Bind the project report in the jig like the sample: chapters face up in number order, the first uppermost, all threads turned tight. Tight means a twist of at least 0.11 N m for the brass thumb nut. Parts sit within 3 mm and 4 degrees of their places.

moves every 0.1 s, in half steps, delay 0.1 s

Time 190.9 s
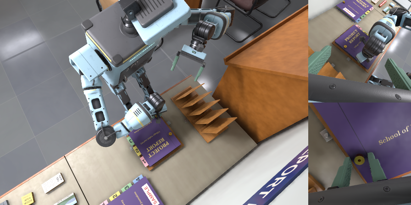C565 R498788362500600501406500466033e436739316 L530698378462564434410493544110e591697472

R500488500
R499466498499500498500
R500452487495496494507
R499454470489490486500
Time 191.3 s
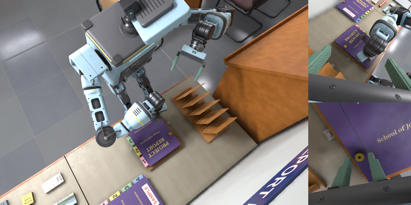C565 R498783362501600500406501466036e436738316 L531698378462564434410493544110e591697472

R500460456482488478508
R501468450480486475500
R500472449480486475507
R500472449480486475500
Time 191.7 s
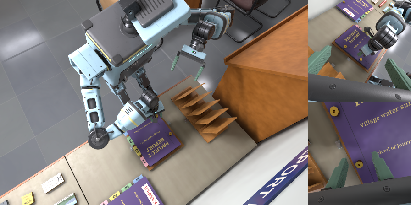C565 R498775353518598488411511456054e430732312 L530698378462564434410493544110e591697472

R501472450478484476508
R501472450480484478500
R500474459484488480503
R499480470487492484500
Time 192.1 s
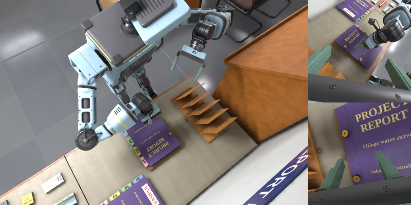C565 R498769342537590477419519444066e418727309 L530698378462564434410493544110e591697472

R499490483492494491500
hold
hold
hold
